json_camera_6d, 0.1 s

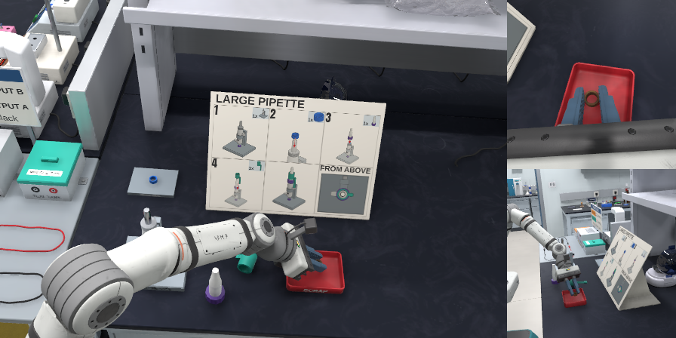R 148 212 1098, 67 37 65, 23 72 -65, 19. Camera 977, 6 -68 -73
{"arm": {"position": [0.148, 0.212, 1.098], "rotation": [0.710, -0.584, -0.393, 0.231, 0.720, -0.654], "gripper": 0.019}}

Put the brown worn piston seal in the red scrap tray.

{"arm": {"position": [0.147, 0.225, 1.111], "rotation": [0.710, -0.584, -0.393, 0.231, 0.721, -0.654], "gripper": 0.000}}
